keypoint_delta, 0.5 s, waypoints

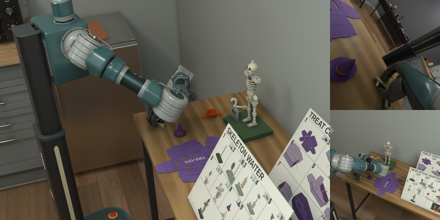R -116 1066 1681, -20 97 16, -81 -7 -58, 25, tips 15 27 124, 24 66 126, 7 67 125, -10 41 66, -21 39 59. Base. Camera 1903, -4 51 86, 100 8 0

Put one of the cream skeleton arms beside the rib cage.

R500501500488499491510501507t500506500i500491499m500492500r500500500l500500500 B500500500
